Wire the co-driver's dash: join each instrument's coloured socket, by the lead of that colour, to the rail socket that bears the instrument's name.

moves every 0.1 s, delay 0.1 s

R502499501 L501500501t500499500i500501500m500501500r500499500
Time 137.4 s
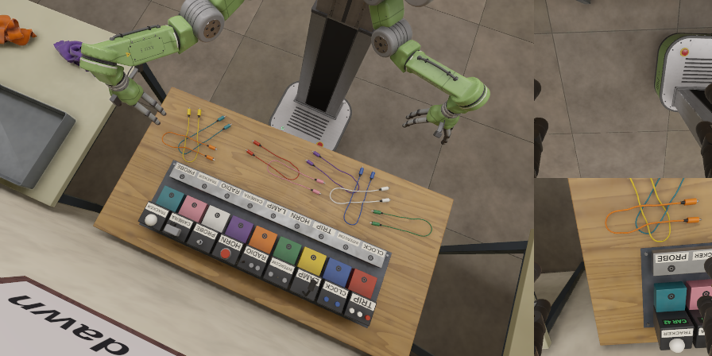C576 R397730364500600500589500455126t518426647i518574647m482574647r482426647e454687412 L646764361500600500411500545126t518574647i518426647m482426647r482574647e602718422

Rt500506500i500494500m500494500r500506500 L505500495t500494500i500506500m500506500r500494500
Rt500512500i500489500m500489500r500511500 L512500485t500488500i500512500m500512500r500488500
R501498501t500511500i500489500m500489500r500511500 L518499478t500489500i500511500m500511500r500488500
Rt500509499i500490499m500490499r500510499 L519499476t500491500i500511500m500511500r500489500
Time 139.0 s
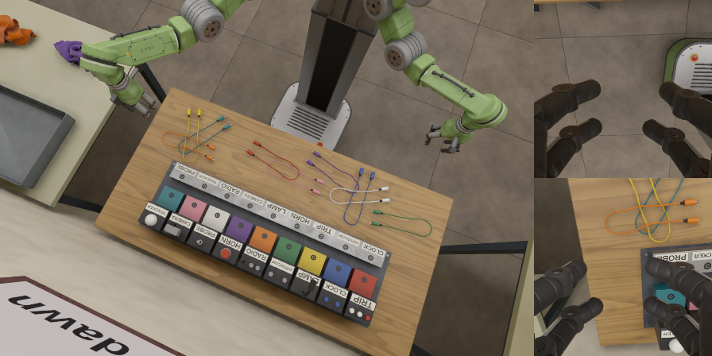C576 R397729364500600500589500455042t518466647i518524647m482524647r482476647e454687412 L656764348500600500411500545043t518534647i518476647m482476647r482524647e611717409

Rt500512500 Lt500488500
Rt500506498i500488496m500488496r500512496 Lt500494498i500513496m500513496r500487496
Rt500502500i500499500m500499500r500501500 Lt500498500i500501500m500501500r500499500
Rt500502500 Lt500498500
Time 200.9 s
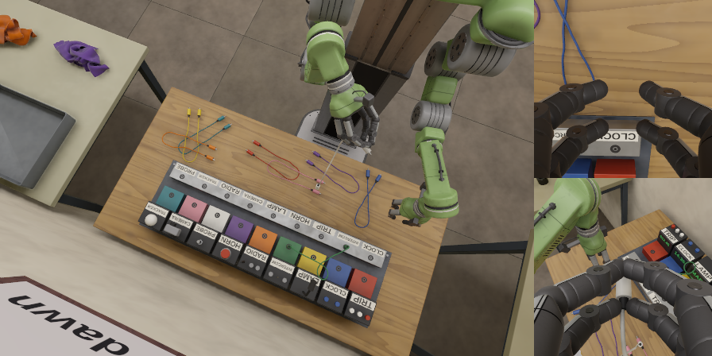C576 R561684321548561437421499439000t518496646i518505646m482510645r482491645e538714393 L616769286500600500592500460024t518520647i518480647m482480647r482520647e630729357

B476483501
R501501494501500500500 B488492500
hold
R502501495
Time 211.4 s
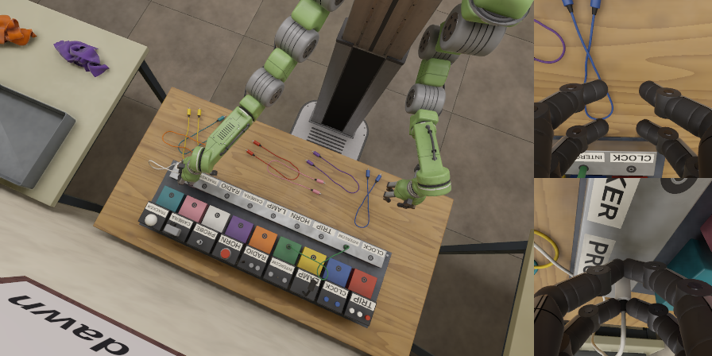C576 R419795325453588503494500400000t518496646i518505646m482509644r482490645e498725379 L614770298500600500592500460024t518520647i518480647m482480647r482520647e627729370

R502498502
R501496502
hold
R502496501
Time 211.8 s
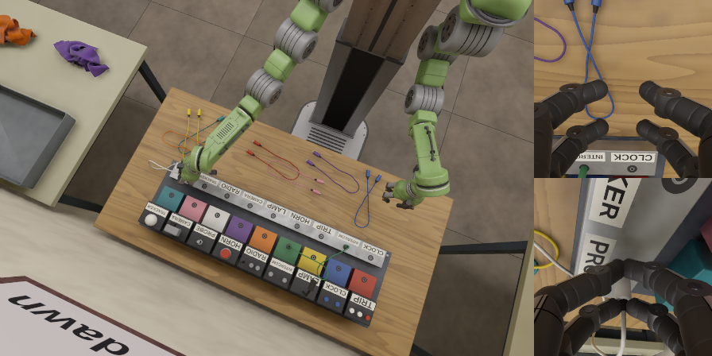C576 R419795325454589502494500400000t518496646i518505646m482509645r482491645e499726380 L613770297500600501592500460024t518520647i518480647m482480647r482520647e627729370

hold
hold
hold
R501498501m500467478
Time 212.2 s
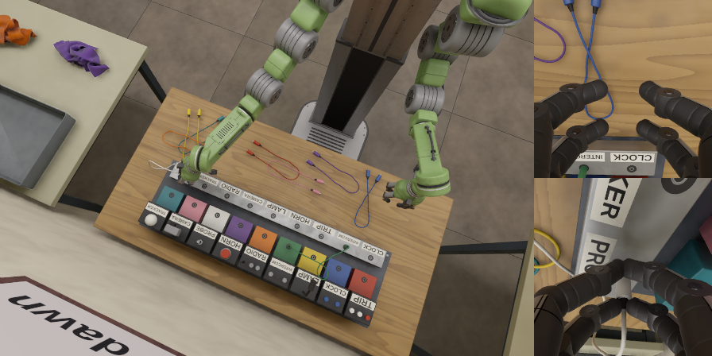C576 R419794325455589502495500400000t518496646i518505646m482510645r482491645e499726380 L614770298500600501592500460024t518520647i518480647m482480647r482520647e627728370

hold
hold
hold
Rt500523486i500466477m500469481r500532480
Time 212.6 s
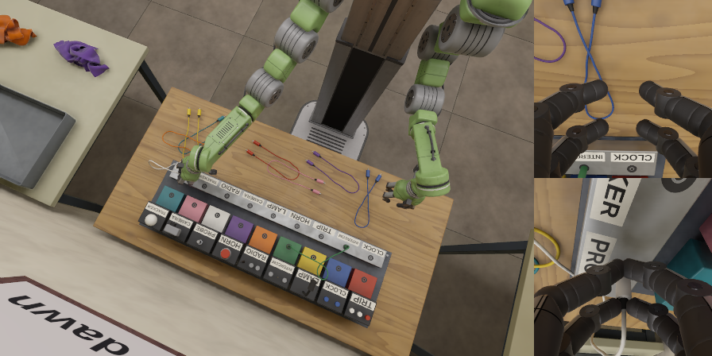C576 R419794325455589502495500400000t518496646i518505646m482510645r482491645e499726380 L614770298500600501592500460024t518520647i518480647m482480647r482520647e627728371

Rt500512493i500480488m500480490r500520490
Rt500497499i500499498m500496499r500503499
Rt500491501i500508501m500504502r500496502
Rt500492501i500508501r500495502
Rm500504501r500495501
Rr500497500
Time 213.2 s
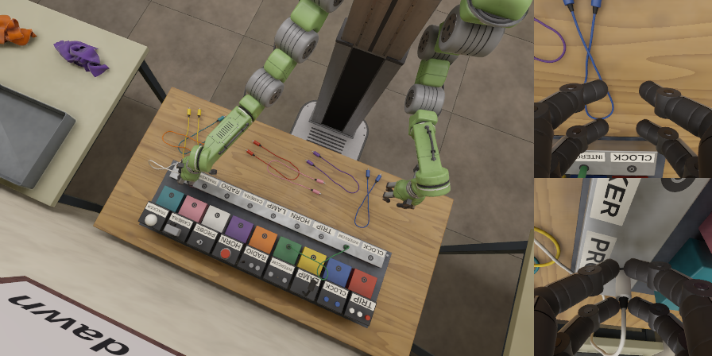C576 R419794325454589502495500400006t518489646i518511646m482512647r482488647e499726381 L614770298500600501592500460024t518520647i518480647m482480647r482520647e627728370

Rm500501500r500499500
R504495501t500495500i500505500m500504500r500496500
R512486500t500493500i500507500m500506500r500494500
R518477500500500498500
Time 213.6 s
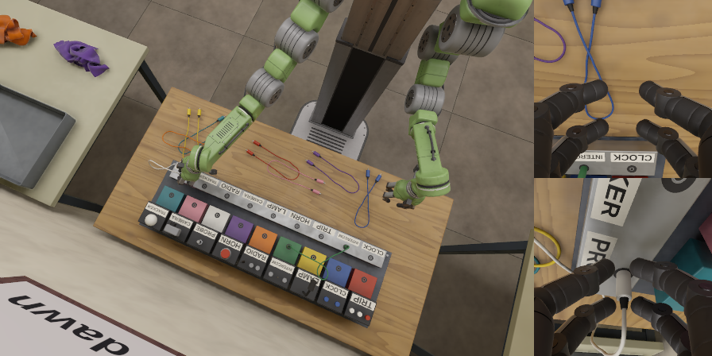C576 R419794325454589502495500400013t518485647i518514647m482515647r482485647e499726381 L614770298500600501592500460024t518520647i518480647m482480647r482520647e627728370

R519471500500500492500
R517468500500500486500i500501500
R515466500499500482500
R514466500499500481500
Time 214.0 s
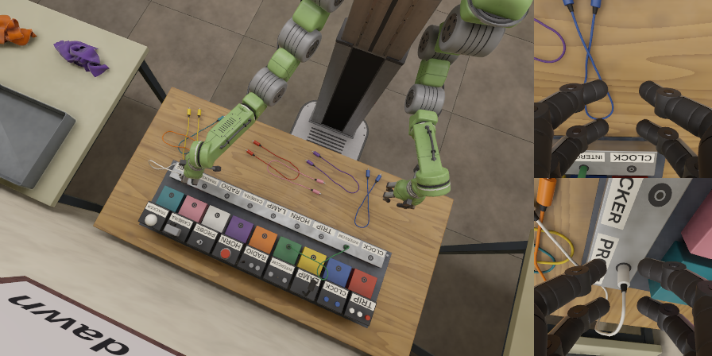C576 R427783324463593502495500400024t518480647i518520647m482520647r482480647e501726382 L614770298500600501592500460024t518520647i518480647m482480647r482520647e627728370

R513467500499500482500
R510472500500500487500
R506484501500500493500
R503494501
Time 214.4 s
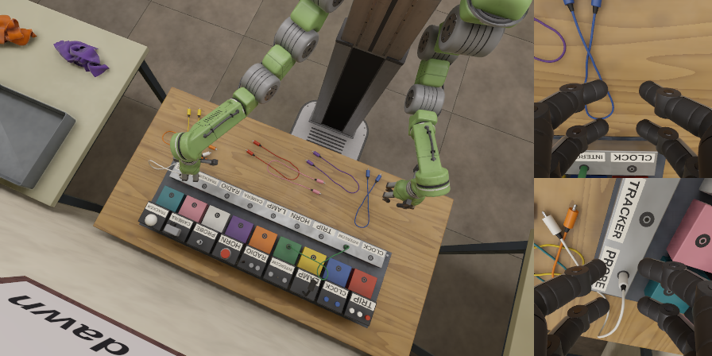C576 R432771324485599500495500400024t518480647i518520647m482520647r482480647e495718380 L614770298500600501592500460024t518520647i518480647m482480647r482520647e627728370

hold
hold
hold
hold
R501499502
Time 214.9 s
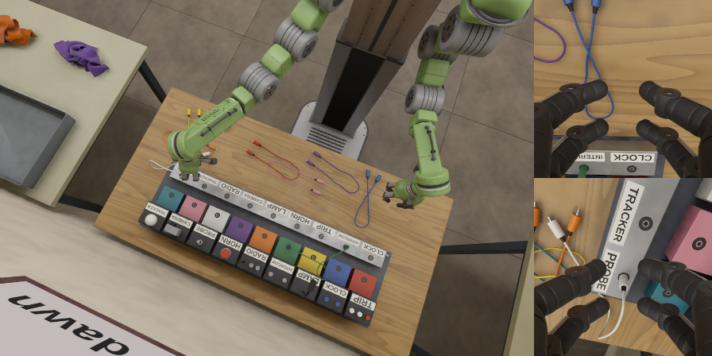C576 R433770324487599501495500400024t518480647i518520647m482520647r482480647e494717379 L614770298500600501592500460024t518520647i518480647m482480647r482520647e627728370

hold
hold
hold
B500498500
B502489500
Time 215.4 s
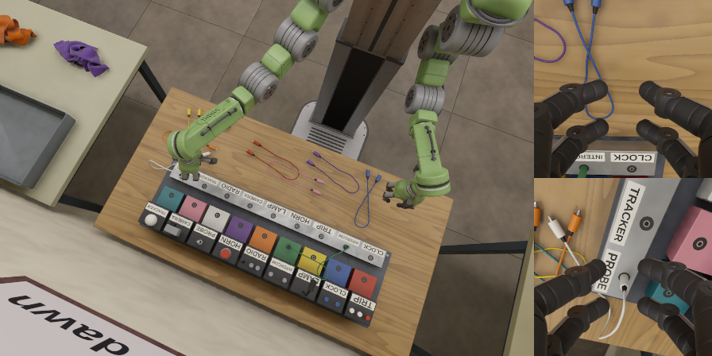C576 R433770324487599501495500400024t518480647i518520647m482520647r482480647e494717379 L614770298500600501592500460024t518520647i518480647m482480647r482520647e627728370

R501499501 B505477500
B509464500
B511454499
B513445499
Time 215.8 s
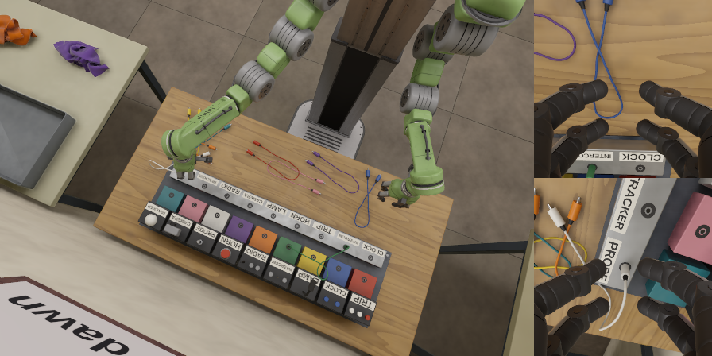C576 R427769325486599501495500400024t518480647i518520647m482520647r482480647e486717381 L607770299499600501592501460024t518520647i518480647m482480647r482520647e619728372

R497501502500501499500 B514442499
B514441500
R503498501500500500500 B513445500
B511451500
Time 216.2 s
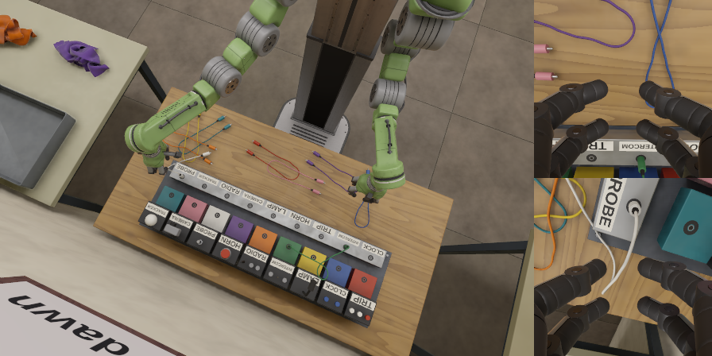C576 R400770330488599501494500400024t518480647i518520647m482520647r482480647e462717385 L581770303500600500592500460024t518520647i518480647m482480647r482520647e596728376

B509462500
B507473500
B504485500
hold
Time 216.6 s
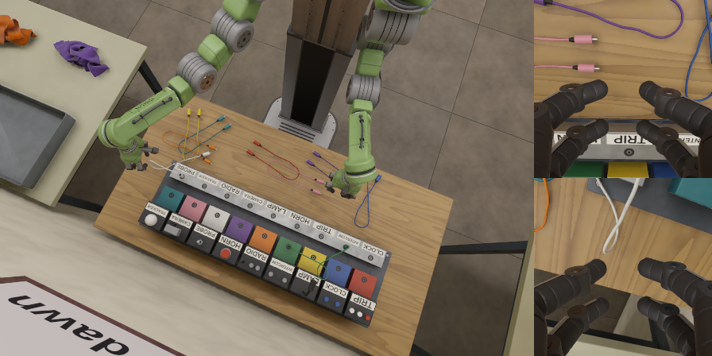C576 R383770333488599501494500400024t518480647i518520647m482520647r482480647e446717388 L564770306500600500592500460024t518520647i518480647m482480647r482520647e579729379

hold
hold
hold
hold
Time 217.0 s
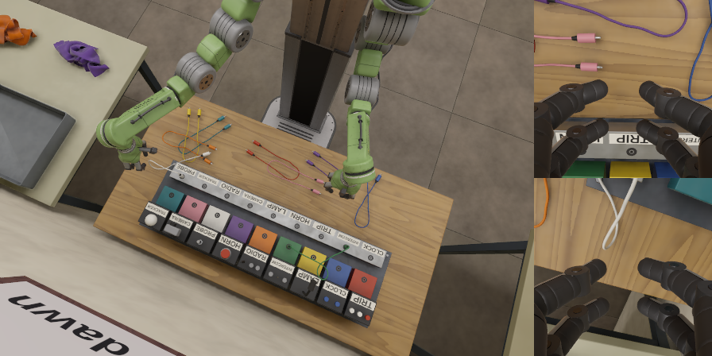C576 R383769333487599501494500400024t518480647i518520647m482520647r482480647e444717388 L564770306500600501592500460024t518520647i518480647m482480647r482520647e577729379

hold
hold
hold
hold
